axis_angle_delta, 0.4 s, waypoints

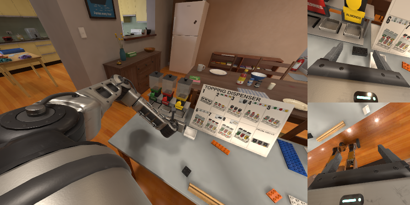R 271 -259 260, 0 0 -100, 0 -100 0, 110. L 532 269 77, 82 20 -53, 24 -97 1, 91. Base. Head 45 38. Camera 101 61 579, 56 56 -61, 71 -71 0

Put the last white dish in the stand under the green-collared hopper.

right position: 0.0 0.0 0.0
left position: -3.0 -9.4 1.1; rotation: -0.06 0.21 -0.98 0.4; gripper: 9.2
base: 0.0 0.0 0.0
